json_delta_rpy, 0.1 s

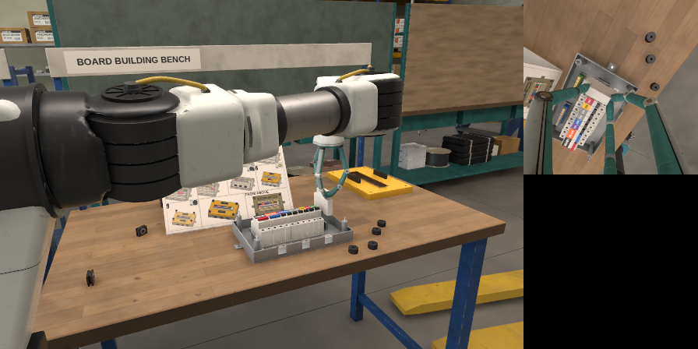R 456 -711 126, -1 -1 -100, -100 0 1, 29, tips 0 -51 201, 6 1 198, -5 1 198. Base. Camera -373 -204 497, 89 -33 -30, -35 -93 -3

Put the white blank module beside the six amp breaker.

{"arm": {"position": {"x": -0.3, "y": 0.5, "z": -1.1}, "grip": 0.18}}
